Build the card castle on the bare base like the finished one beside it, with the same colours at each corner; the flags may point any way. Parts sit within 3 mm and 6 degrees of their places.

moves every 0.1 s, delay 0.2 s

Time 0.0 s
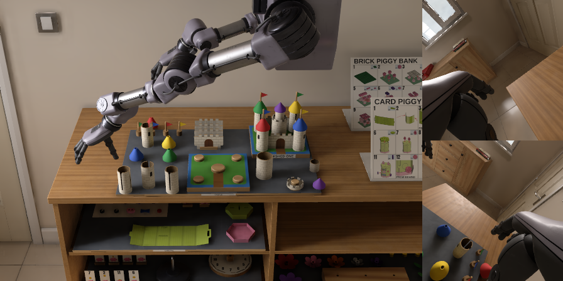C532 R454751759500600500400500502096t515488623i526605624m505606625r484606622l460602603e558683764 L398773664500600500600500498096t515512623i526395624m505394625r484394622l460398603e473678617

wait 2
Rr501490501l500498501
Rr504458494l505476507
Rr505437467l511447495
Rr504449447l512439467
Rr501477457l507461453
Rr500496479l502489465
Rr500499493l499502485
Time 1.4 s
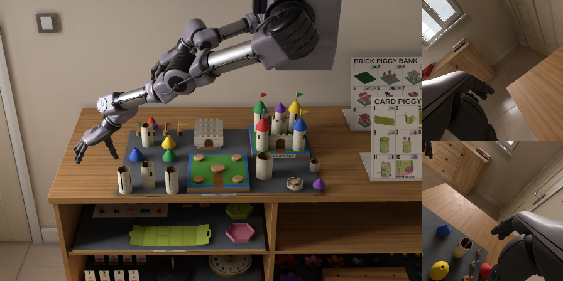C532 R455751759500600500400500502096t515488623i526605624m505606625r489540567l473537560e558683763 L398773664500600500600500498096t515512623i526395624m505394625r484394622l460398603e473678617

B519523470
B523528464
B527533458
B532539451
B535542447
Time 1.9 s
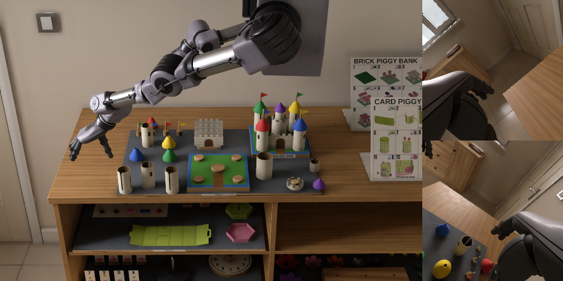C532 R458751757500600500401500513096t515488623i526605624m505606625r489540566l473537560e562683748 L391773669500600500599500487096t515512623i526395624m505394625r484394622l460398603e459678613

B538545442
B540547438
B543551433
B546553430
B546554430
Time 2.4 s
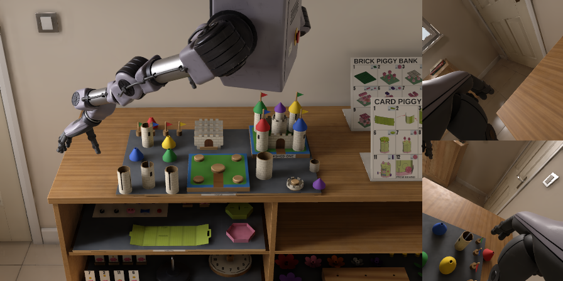C532 R464751753500600500405500531096t515488623i526605624m505606625r489540566l473537560e564683726 L381773678500600500595500469096t515512623i526395624m505394625r484394622l460398603e439678611

B547555428
B547554429
B546553430
B545552432
B544551433
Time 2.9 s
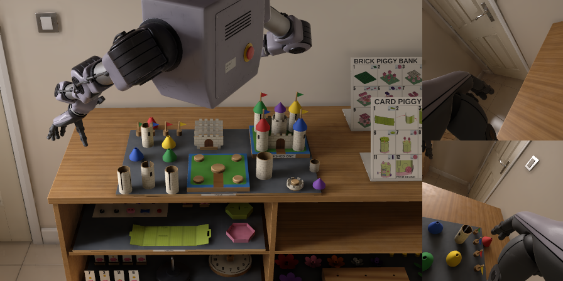C532 R470751744500600500417500555096t515488623i526605624m505606625r489540566l473537560e559683692 L370773695500600500583500444096t515512623i526395624m505394625r484394622l460398603e408678615

B542550435
B540547438
B537544443
B534541448
B529536454
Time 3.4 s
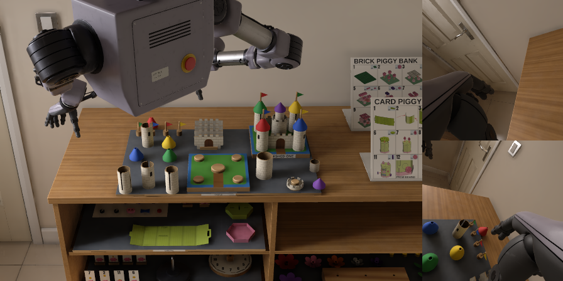C532 R473751736500600500433500574096t515488623i526605624m505606625r489540566l473537560e547683663 L365773712500600500567500426096t515512623i526395624m505394625r484394622l460398603e382678625

B526531459
B521526467
B516520474
B512515481
B507510488
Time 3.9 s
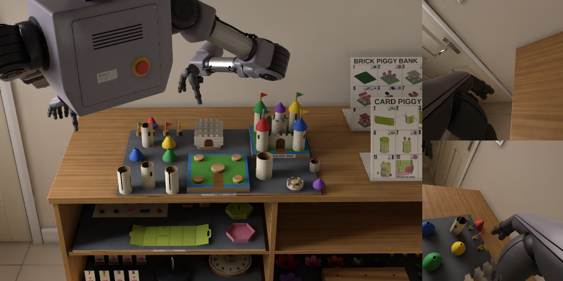C532 R474751730500600500446500584096t515488623i526605624m505606625r489540566l473537560e535683646 L363773725500600500554500416096t515512623i526395624m505394625r484394622l460398603e366678636

B502504495
hold
hold
hold
hold
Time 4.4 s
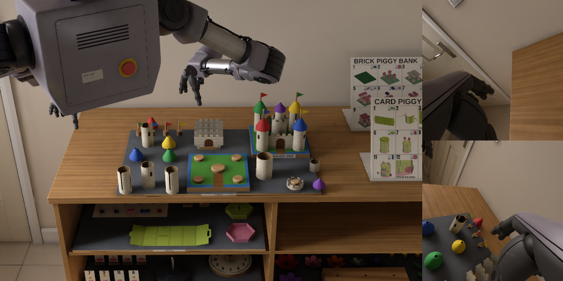C532 R475751728500600500450500587096t515488623i526605624m505606625r489540566l473537560e532683641 L364773727500600500550500413096t515512623i526395624m505394625r484394622l460398603e362678639

hold
R497507489500499500500t500502501i500499501m500498500
R494515477500497500500t500505501i500495501m500495500
R491523463500496500500t500508501i499492501m500492500
R488528456500495500500t500510501i499491500m500490500
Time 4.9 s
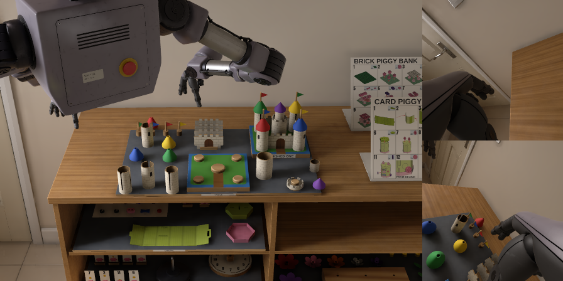C532 R474753725500600500449500586096t515489623i526604625m505605625r489540566l473537560e532684640 L364773728500600500550500413096t515512623i526395624m505394625r484394622l460398603e362678639

R487531451500494500500t500510500i500494499m500489500
R486532448500494500500t500510500m500489500
R487532449500494500500t500511500i500496499m500489500
R487533449499494501500t500506500i499493499m500495500
R487532450499494501500t500505500i500497500m500495500
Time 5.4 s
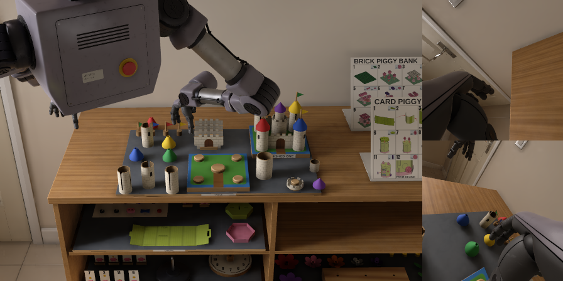C532 R467769700501600501440500580071t515504624i525591626m505589625r489540566l473537560e525696618 L364773728500600500550500413096t515512623i526395624m505394625r484394622l460398603e362678639

R488530453500494500500i500496500
R490524462500496500500m500499500
R493516474499497500500t500510499i499493499m500496499r500500498l500501498
R497508487t500501500i500499500m500499500r500499500l500501500
Ri500499500
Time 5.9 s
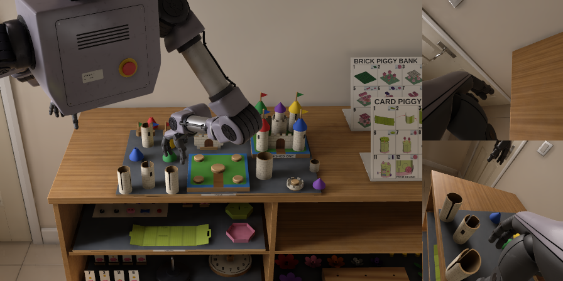C532 R460784676500600500433500574058t515510624i524585626m505583625r489540566l473537560e511704593 L363773727500600500550500413096t515512623i526395624m505394625r484394622l460398603e362678639

Rr500500501l500500501
Rm500501500
R500500500
hold
R498504500
R494511499
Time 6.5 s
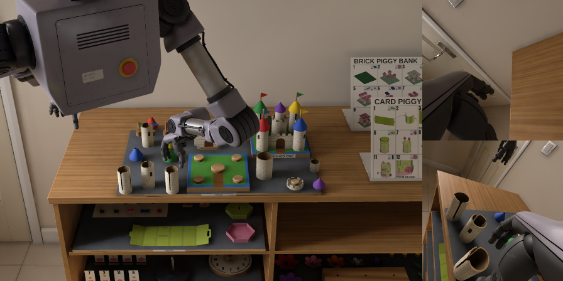C532 R460785674500600500432500573056t515511624i524583625m505583625r489540566l473538560e509704591 L364773728500600500550500413096t515512623i526395624m505394625r484394622l460398603e362678639

R491517499
R493522499
R497521500
R499517500
R500511500
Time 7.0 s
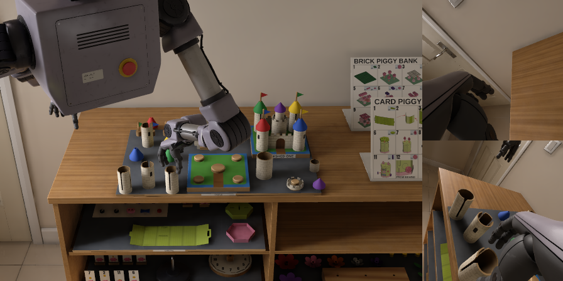C532 R457792674500600499432501574056t515511624i524583625m505583625r489540566l473538560e502708591 L363773727500600500550500413096t515512623i526395624m505394625r484394622l460398603e362678639

R500505500
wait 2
Rt500502500i500498500m500498500
Rt500505500i499495500m500495500
Ri499492500m500492500
Rt500505500i500495500m500495500
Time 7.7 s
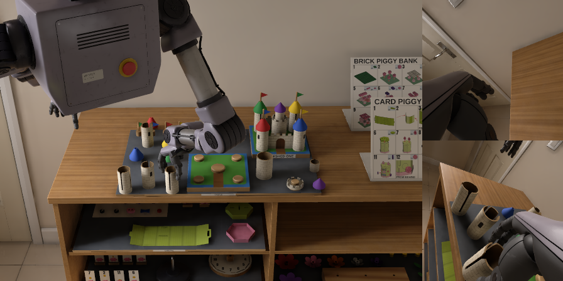C532 R457798674500600499432500574056t515512624i524582625m505583625r489540566l473538560e500710592 L364773728500600500550500413096t515512623i526395624m505394625r484394622l460398603e362678639

Rt500504500i500495500m500495500
Rt500504500i500496500m500496500
Rt500504500i500497500m500497500
Ri500499500m500499500
Rt500509498i500497499m500497499r500500497l500500498
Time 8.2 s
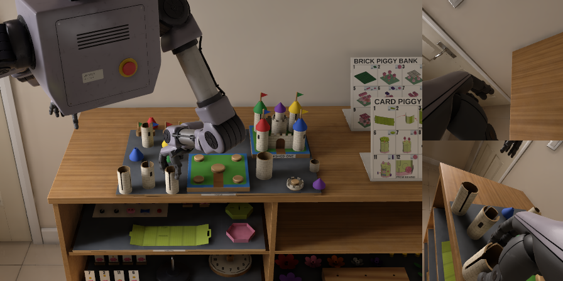C532 R457798674500600499432501574041t515518625i523574625m505574625r489540566l473538560e500710592 L364773728500600500550500413096t515512623i526395624m505394625r484394622l460398603e362678639

Rt501514497i500494499m500495498
R500498500m500494498r500500497l500500497
R503488502500499500500t501513498i499491499m500492498r500500497
R509477506r500500497l500500498
R524473517500497500500r500500497l500500498
R537475527500495500500i500493499m500494499r500500497l500500498
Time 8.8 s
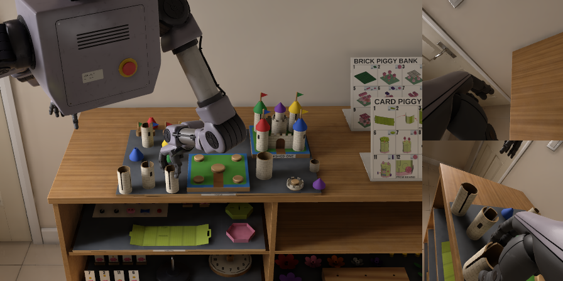C532 R457795674500600500432500573038t515520624i523573625m505573625r489540563l473538557e501709592 L363773727500600500550500413096t515512623i526395624m505394625r484394622l460398603e362678639

R546483534500494500500t501511498i500495499m500495499l500500498
R549490536500493501500t501509499i500496499m500496499r500501497l500501498
R551495537500492500500t501508499m500497499l500501498
R551496538500493500500t500507499i500496499r500501499l500501498
R549497536500494500500i500497499r500502500l500501499
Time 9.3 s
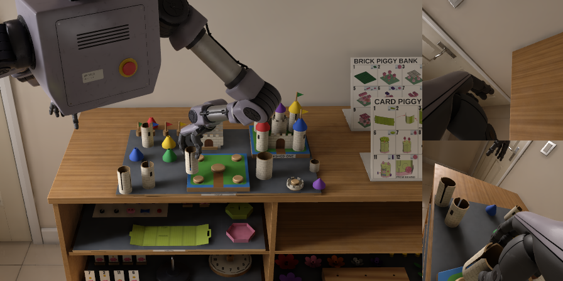C532 R480785690500600499424500565038t515519624i523573625m505573625r488541558l473539553e531689618 L364773728500600500550500413096t515512623i526395624m505394625r484394622l460398603e362678639

R547497534500494499500t500508499i500496499l500501499
R546500534500494499500t501509499m500496499r500501499
R546502534499494500500t501511498i500494499m500495498
R536507527500495501500
R523513517500496501500
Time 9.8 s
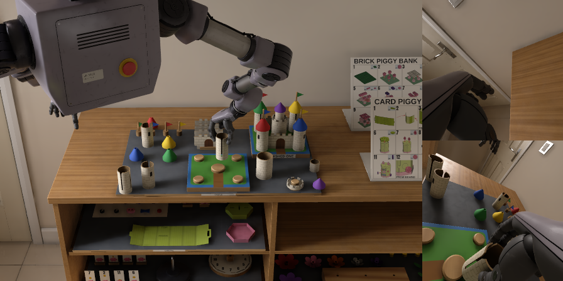C532 R504784707501600500418501557038t515519624i523573625m505573625r488543557l472540552e536679638 L364773728500600500550500413096t515512623i526395624m505394625r484394622l460398603e362678639

R511513507t501512498l500500499
Rm500494499
Rt501513498i500493499
R500501499500500499500
Rt501512498
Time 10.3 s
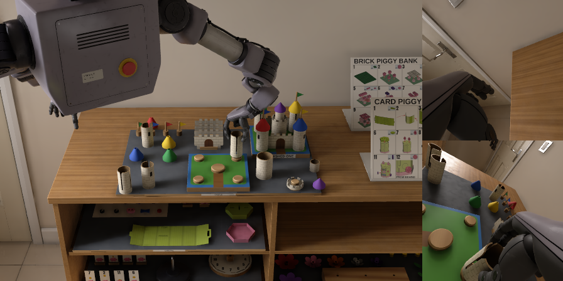C532 R515788715499600499414500552038t515520624i523573625m505573625r488543556l472540551e528686646 L363773728500600500550500413096t515512623i526395624m505394625r484394622l460398603e362678639

R500500500
Rt501510498i500495499m500495498
Rt501509499m500496499
R500501500
R500502499501498500500
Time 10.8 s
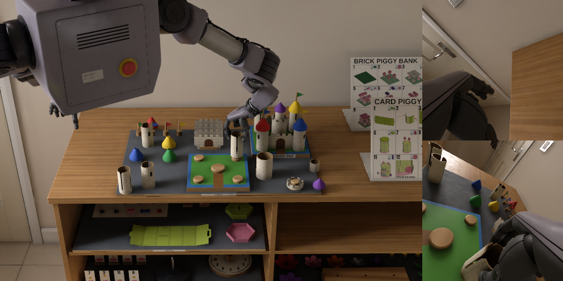C532 R515788715500600499414501552038t515520624i523573625m505573625r488543556l472540551e528686646 L364773728500600500550500413096t515512623i526395624m505394625r484394622l460398603e362678639

R500504499501497500500t501510498
R500508500
R500510501
R500509500m500495499
R500507500t501511498i500494499
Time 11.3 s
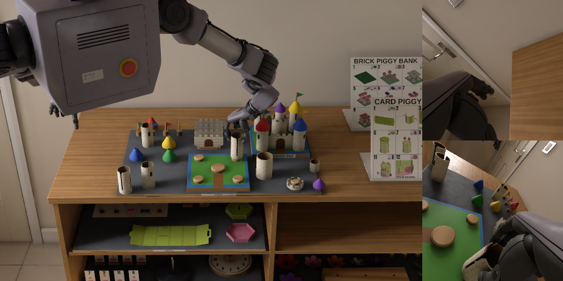C532 R516790715500600500413500549038t515520624i523573625m505573625r488543556l472540551e526688646 L364773728500600500550500413096t515512623i526395624m505394625r484394622l460398603e362678639

Rt501512498m500494498
hold
hold
hold
Rt500507499i500496499m500497499
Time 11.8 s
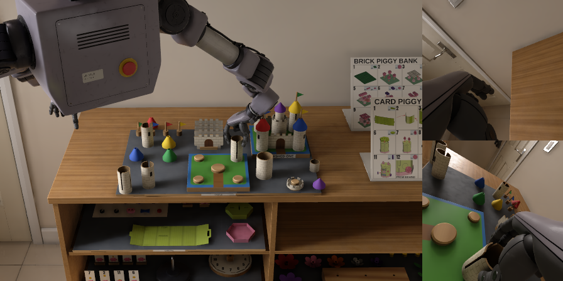C532 R516793715500600500413500549038t516520624i523573625m505572625r488543556l472540551e524691647 L364773728500600500550500413096t515512623i526395624m505394625r484394622l460398603e362678639

R500499500t500501500i500499500m500499500
Rt500499500i500501500m500501500
hold
Rt500499500i500501500m500501500
Ri500501500m500501500
Rt500496500i500504500m500504500
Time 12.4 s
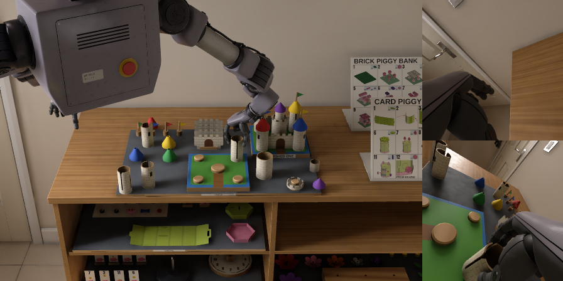C532 R516792715500600500413500549041t515518624i523574625m505574625r488543556l472540551e524691647 L364773728500600500550500413096t515512623i526395624m505394625r484394622l460398603e362678639

Rt500495500i501506500m500507500r500499504l500499504
Rr500498506
Rr500497507l500499505
R501497500r500499505l500499505
R501485500t500498500i500502500m500502500r500500504
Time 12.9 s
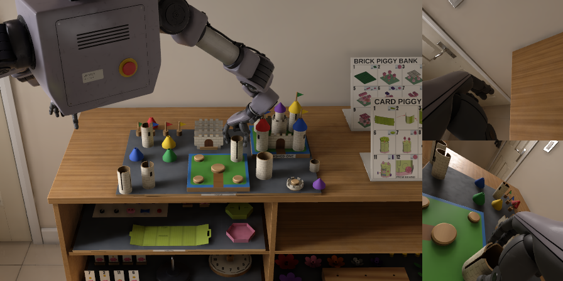C532 R515792715500600500413500549052t515513624i523580625m505580625r488541559l473539553e524691647 L364773728500600500550500413096t515512623i526395624m505394625r484394622l460398603e362678639

R497473499500499500500i500502500l500499503
R483468494500496500500
R466471487500493500500i500501500
R453483480500491500500
R446495477499490501500
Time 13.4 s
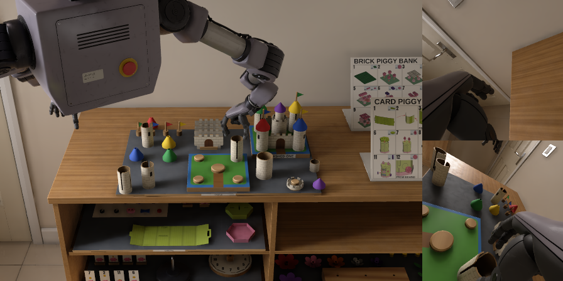C532 R513783714501600500412501547056t515511624i524582625m505583625r489540566l473538559e533680645 L364773728500600500550500413096t515512623i526395624m505394625r484394622l460398603e362678639

R443502477499489501500
R444504478500489501500
R444505479500489501500
R444505478500489500500
R443505478500489500500
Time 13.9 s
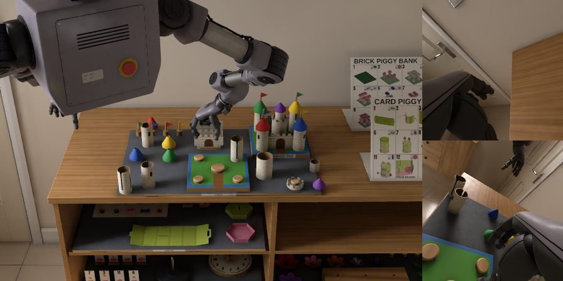C532 R485779703501600500405501530057t515511624i524582625m505583625r489540566l473538559e533684637 L364773728500600500550500413096t515512623i526395624m505394625r484394622l460398603e362678639

R445505478500489500500
R445505479500489501500
R443506478500489501500
R443505477500489500500
R446505478500489500500
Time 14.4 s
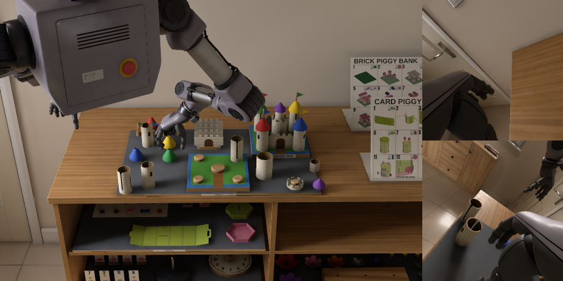C532 R454782692500600500400500510057t515511624i524582625m505583625r489540566l473538559e513707624 L364773728500600500550500413096t515512623i526395624m505394625r484394622l460398603e362678639

R448505479500489500500
R451504481500490500500
R461503485500493500500
R473502489499495500500
R487501494499497500500
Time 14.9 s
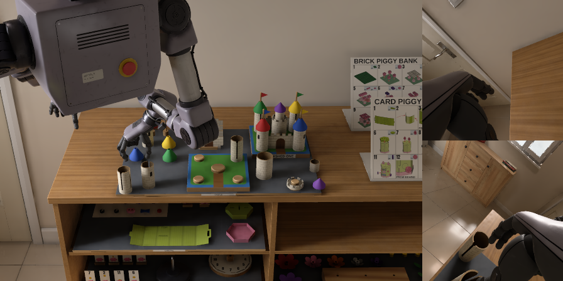C532 R425785680500600500401500489057t515511624i524582625m505583625r489540566l473538559e479721614 L363773727500600500550500413096t515512623i526395624m505394625r484394622l460398603e362678639

hold
hold
R500500500
R499502499
R498508496
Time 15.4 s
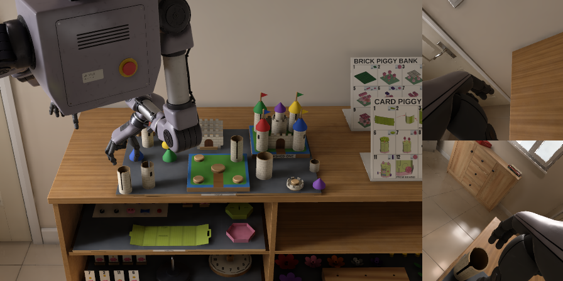C532 R417785677500600500401500484057t515511624i524582625m505583625r489540566l473538559e471722612 L364773728500600500550500413096t515512623i526395624m505394625r484394622l460398603e362678639

R497515494
R497521494
R498523496
R499520498
R499515499
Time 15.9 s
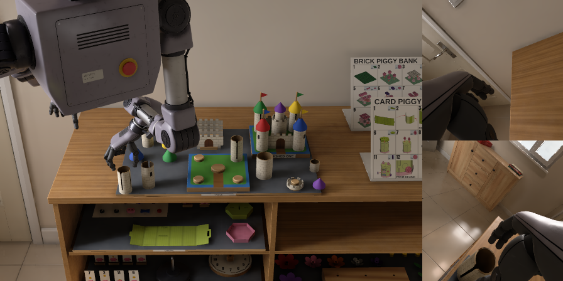C532 R416792675500600500401500484057t515511624i524582625m505583625r489540566l473538559e468722611 L363773727500600500550500413096t515512623i526395624m505394625r484394622l460398603e362678639

R500508500
hold
hold
Rt500501500i500499500
Rt500504500i500496500m500496500
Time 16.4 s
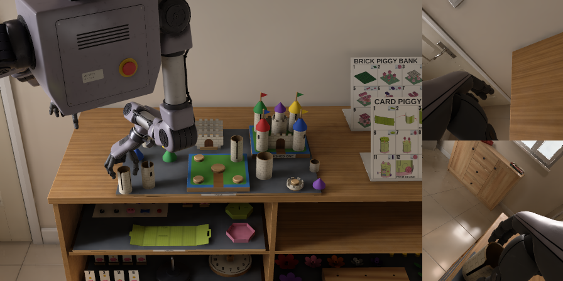C532 R416798675500600500401500484057t515511624i524582625m505583625r489540566l473538559e467722612 L364773728500600500550500413096t515512623i526395624m505394625r484394622l460398603e362678639

Rt500508500i499493500m500493500
Rt500505500i500495500
Rt500504500i500495500m500495500
Rt500504500i500496500m500495500
hold
Rt500500499i500501500m500499500
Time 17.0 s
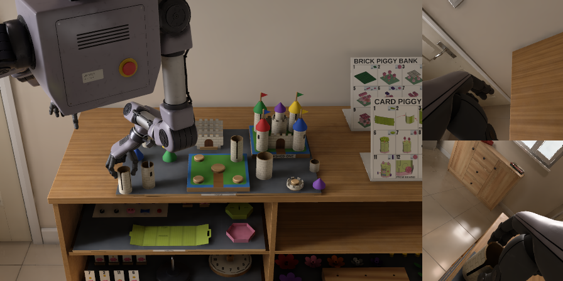C532 R416798675500600500401500484043t515517624i523575625m505575625r489540566l473538559e467722612 L364773728500600500550500413096t515512623i526395624m505394625r484394622l460398603e362678639

Rt500506499i500498500m500498499r500500499
Rt501511498i500495499m500496498r500500497l500500497
Rt501514498i500493499m500494498
R500492500r500500497
R500479500t501513498i499493499m500492499r500500497l500500498
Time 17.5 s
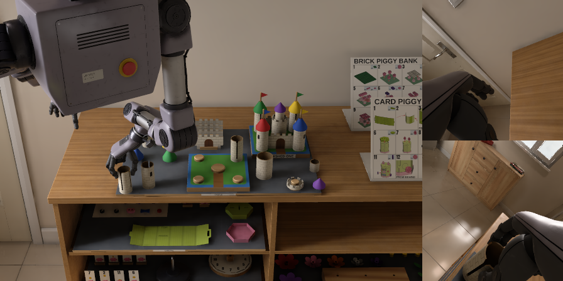C532 R416798675500600500401500484039t515520624i523573625m505574625r489540564l473538558e467722612 L364773728500600500550500413096t515512623i526395624m505394625r484394622l460398603e362678639

R501463501l500500498
R504451503500499500500r500500497l500500498
R516451511500497500500
R531461520500495500500t500512498m500494498r500501497l500501498
R544475529500494500500t500511498i500495499l500501498
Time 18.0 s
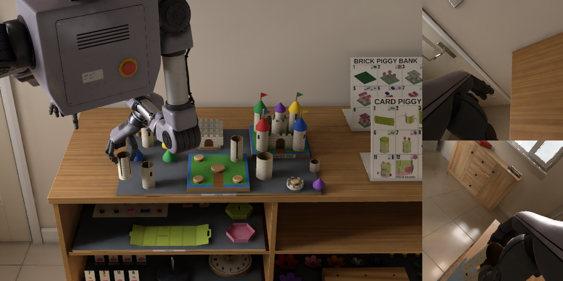C532 R417780676500600500401500483038t515520624i523573625m505573625r489540559l473538554e470722609 L363773727500600500550500413096t515512623i526395624m505394625r484394622l460398603e362678639

R550489533499492500500t500510498m500495498r500501498
R551498534499492500500r500501499l500501498
R551501534500492500500t501509499r500501499
R552503533500492500500t501511498r500501499l500501499
R552504534500492500500t501512498m500494499l500501500
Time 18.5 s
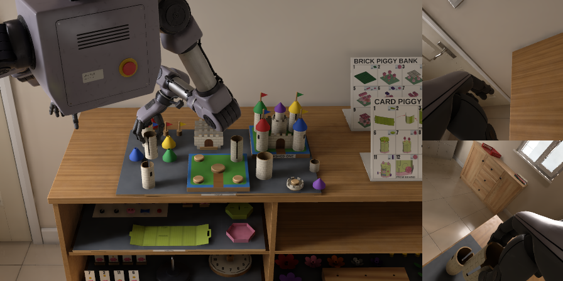C532 R442772691500600500404500470038t515520624i523572625m505573625r488542557l473539552e499714629 L364773728500600500550500413096t515512623i526395624m505394625r484394622l460398603e362678639

R552505534500492500500t501513498l500501500
R551507533500493500500i500495499
R547515530500493500500m500494498
R542525528500493499500
R527530518500495499500t501511498
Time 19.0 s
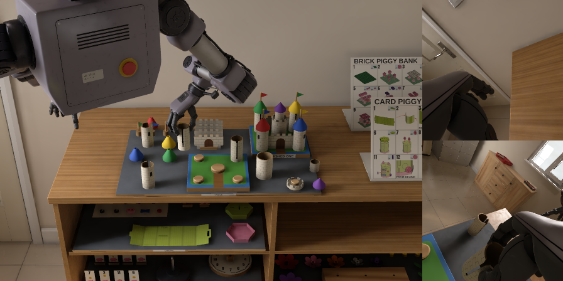C532 R470775709500600500410500457038t515520624i523573625m505573625r488543556l472540551e511702648 L364773728500600500550500413096t515512623i526395624m505394625r484394622l460398603e362678639

R513530509
R505522502
R500510500
hold
hold
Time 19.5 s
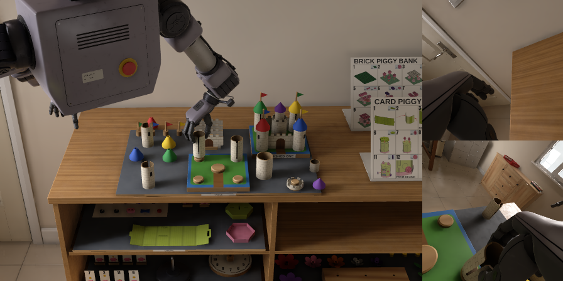C532 R481788716500600499412499452038t515520624i523573625m505573625r488543556l472540551e499703660 L363773728500600500550500413096t515512623i526395624m505394625r484394622l460398603e362678639

R500500500500499500500
R500502500500498500500
R499504500500497500500
R499507500500497500500
R499509500
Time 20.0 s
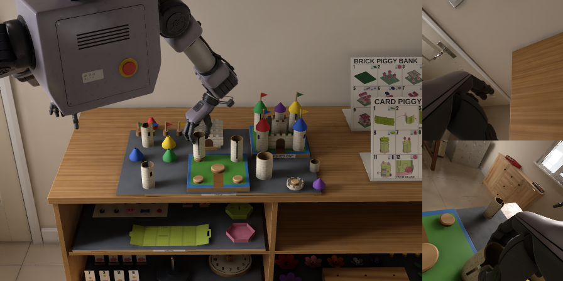C532 R481789716500600500413500450038t515520624i523573625m505573625r488543556l472540551e498703660 L364773728500600500550500413096t515512623i526395624m505394625r484394622l460398603e362678639

R500510500
R500508500
R500504500
R500502500
hold
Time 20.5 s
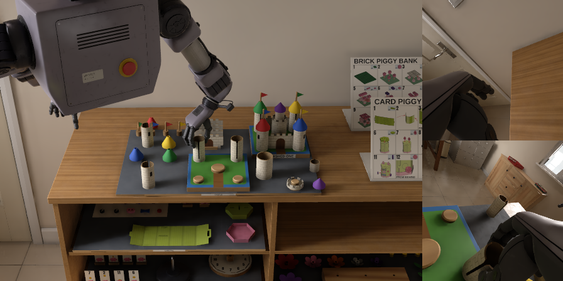C532 R481793716500600500414500448038t515520624i523573625m505573625r488543556l472540551e493704663 L363773728500600500550500413096t515512623i526395624m505394625r484394622l460398603e362678639

hold
R500500500t500509499i500496500m500496499
Rt500503500i500499500m500499500
R500500500t500499500i500501500m500501500
hold
Rt500499500i500501500m500501500
Ri500501500m500501500
Rt500497500i500503500m500503500
Rt500494500i501506500m500506500r500499503l500499502
Rt500495500r500498506l500499504
Rm500504500r500498508l500499504
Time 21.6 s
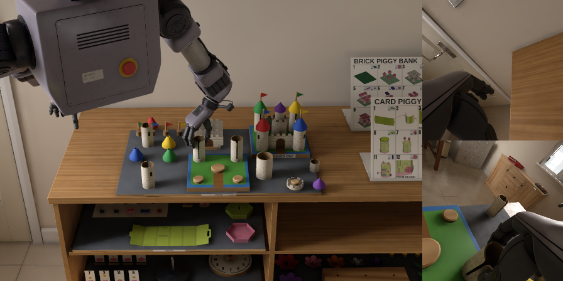C532 R481793716500600500414500448043t515517624i523575625m505576625r488543556l472540551e493704664 L364773728500600500550500413096t515512623i526395624m505394625r484394622l460398603e362678639

Ri500502500l500499505
R500494500t500499500i500502500m500502500r500499504l500499504
R500482500t500498500i500502500l500499504
R496472496500502500500r500500502
R482470486500506500500t500499500
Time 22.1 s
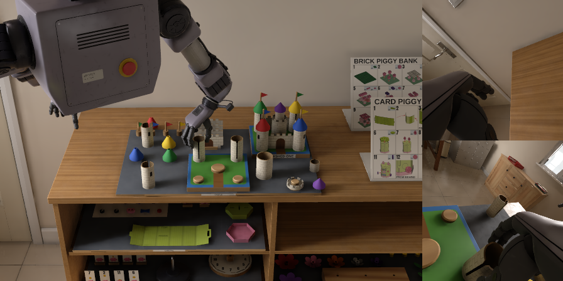C532 R480791716500600500414500448054t515512624i524581625m505582625r489540565l473538558e496704661 L363773728500600500550500413096t515512623i526395624m505394625r484394622l460398603e362678639

R467476474500510500500
R457490466500513501500
R452501464500515501500
R450508463500516501500
R451509464500515501500
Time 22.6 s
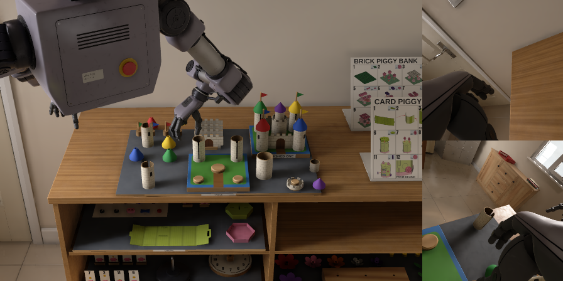C532 R469780707501600500408501460056t515511624i524582625m505582625r489540566l473538560e509704647 L364773728500600500550500413096t515512623i526395624m505394625r484394622l460398603e362678639

R455509466500514501500
R460508470500513501500
R468507477500510501500
R479504485500506500500
R490501493500503500500
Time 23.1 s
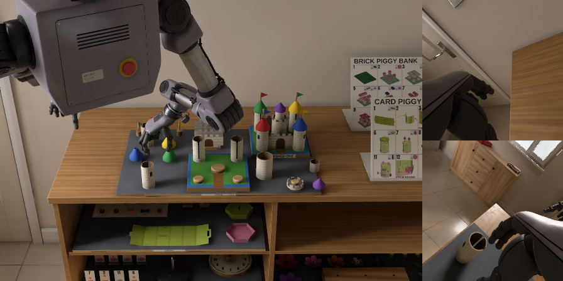C532 R443784688500600500401500487056t515511624i524582625m505582625r489540566l473538560e499715624 L363773727500600500550500413096t515512623i526395624m505394625r484394622l460398603e362678639

hold
hold
hold
R498508496
R496516493
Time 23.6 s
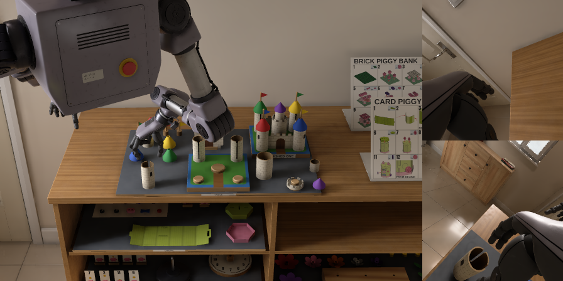C532 R437785684500600500400500493056t515511624i524582625m505582625r489540566l473538560e494717618 L364773728500600500550500413096t515512623i526395624m505394625r484394622l460398603e362678639

R495521493
R497522496
R499520498
R500515499
R500508500
